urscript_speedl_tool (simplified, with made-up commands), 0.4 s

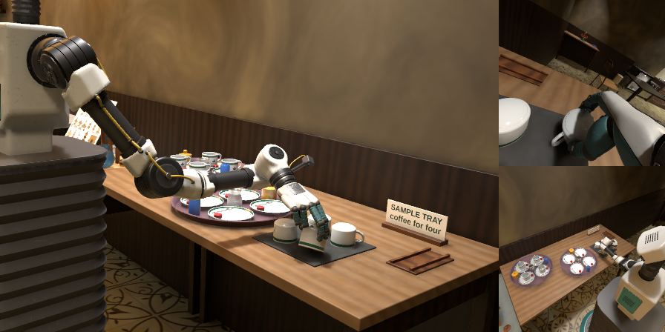R 185 459 1311, 28 95 -11, 44 -23 -87, 58, tips 15 11 124, 24 83 126, 6 84 125, -10 41 57, -21 41 52. Base. Camera 1320, 1 22 98, 100 -5 0

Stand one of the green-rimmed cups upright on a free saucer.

speedl(in_tool([0.005, -0.004, -0.009, -0.06, -0.40, -0.56]), a=5)
rq_move(142)
set_thumb([0.000, 0.000, 0.000])
set_index([0.000, 0.000, 0.000])
set_middle([0.000, 0.000, 0.000])
set_ring([-0.001, 0.003, -0.001])
set_little([0.000, 0.000, 0.000])
set_base([0.000, 0.000, 0.000])
